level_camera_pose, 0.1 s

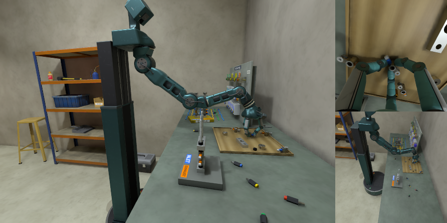R 449 317 840, 0 100 0, -93 0 37, 18, tips 0 -17 152, 16 9 152, -15 8 152. Base. Camera 342, -1 20 98, 100 3 0
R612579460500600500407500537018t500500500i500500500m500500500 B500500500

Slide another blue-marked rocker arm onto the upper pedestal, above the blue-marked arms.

R612579460500600500406500534003t500501499i497499498m502499499
